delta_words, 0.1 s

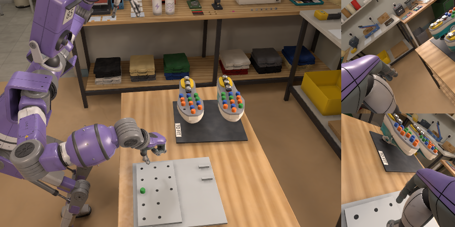R -71 807 812, 2 100 2, 68 -3 74, 22, tips 15 21 124, 15 73 126, 6 43 74, -10 40 66. L -223 553 1521, 0 100 0, -100 0 -10, 96, tips 15 12 123, 21 -106 124, 4 -106 125, -13 -107 122. Base. Camera 911, -1 60 80, 100 1 0

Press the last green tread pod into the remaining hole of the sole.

R left 20 down 21 near 45 tipaway 0 open 1t500500500i500499499m500500500r500500500 L right 0 B500500500
